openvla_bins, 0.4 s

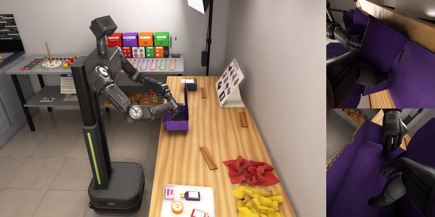R 87 87 1818, 4 86 52, 28 -50 82, 64, tips 10 3 105, 18 79 105, 3 81 106, -11 79 102, -23 81 89. L 107 12 1953, 67 64 38, 0 -51 86, 0, tips 13 -34 104, 18 -44 105, 4 -44 105, -11 -44 101, -23 -42 92. Base. Camera 1037, -3 -86 -51

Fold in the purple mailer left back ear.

105 86 108 157 169 135 164 129 130 128 128 126 128 128 124 128 128 126 128 128 125 129 128 127 128 128 128 128 0 128 128 128 128 128 128 128 128 128 128 128 128 128 128 128 128 128 128
